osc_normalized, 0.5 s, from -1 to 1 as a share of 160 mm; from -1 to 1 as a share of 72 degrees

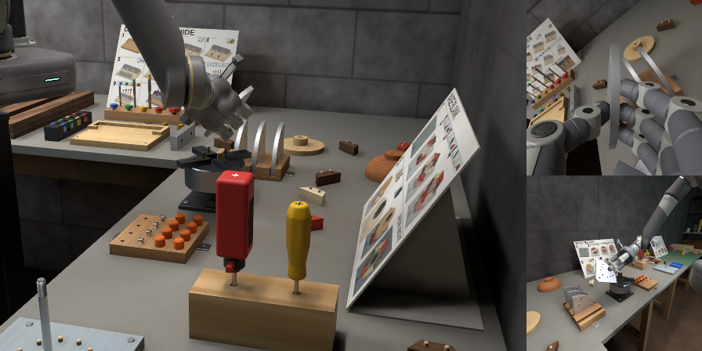R 411 342 182, -38 85 -38, 81 10 -58, 4, tips 0 -14 175, 30 12 178, 0 13 178, -30 13 177. Camera 1241 -630 478, -57 76 -33, 80 61 3

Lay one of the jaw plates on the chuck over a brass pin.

[0.370, -0.518, -0.028, -0.056, 0.395, -0.048, 1.00, 0.000, 0.000, 0.000, 0.000, 0.000, 0.000, 0.000, 0.000, 0.000, 0.000, 0.000, 0.000]
